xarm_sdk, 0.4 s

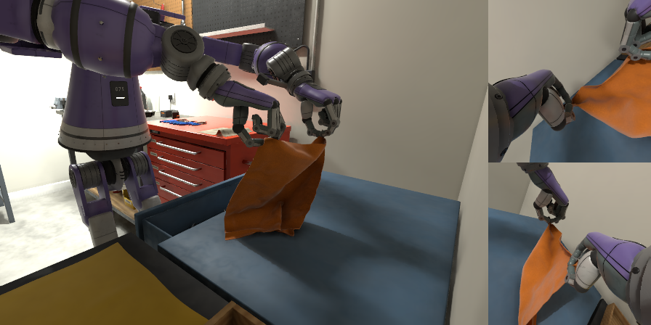R 582 17 1042, 20 15 -97, 77 59 25, 0, tips 16 40 106, 19 52 107, 7 45 63, -11 43 56. L 623 181 1042, 24 -5 -97, -95 20 -25, 0, tips 17 -39 107, 19 -51 107, 7 -45 63, -10 -43 56. Base. Camera 865 -380 1156, -62 73 -28, 76 65 1
right.set_servo_cartesian([582.1, 16.5, 1042.0, 165.5, 0.0, 127.8])
right.set_gripper_position(0)
right.move_thumb(16.0, 40.4, 106.1)
right.move_index(19.2, 51.9, 107.4)
right.move_middle(6.5, 44.8, 62.7)
right.move_ring(-10.8, 42.8, 55.6)
left.set_servo_cartesian([622.6, 180.5, 1042.3, -165.8, 0.2, -101.8])
left.set_gripper_position(0)
left.move_thumb(17.3, -39.0, 106.6)
left.move_index(19.4, -50.6, 106.8)
left.move_middle(6.6, -44.9, 62.6)
left.move_ring(-9.9, -42.7, 55.7)
base.move(0.0, 0.0, 0.0)

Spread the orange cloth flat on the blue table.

right.set_servo_cartesian([640.0, -19.2, 1103.6, 156.9, 0.1, 112.1])
right.move_thumb(19.9, 55.6, 96.5)
right.move_index(22.0, 37.8, 98.5)
right.move_middle(6.5, 44.1, 63.3)
right.move_ring(-10.3, 42.6, 55.7)
left.set_servo_cartesian([658.9, 180.7, 1104.8, -156.9, 0.1, -99.0])
left.move_thumb(20.3, -54.8, 96.4)
left.move_index(22.4, -38.0, 98.2)
left.move_middle(6.6, -44.7, 62.8)
left.move_ring(-9.9, -42.7, 55.6)
base.move(0.2, 0.1, 0.0)
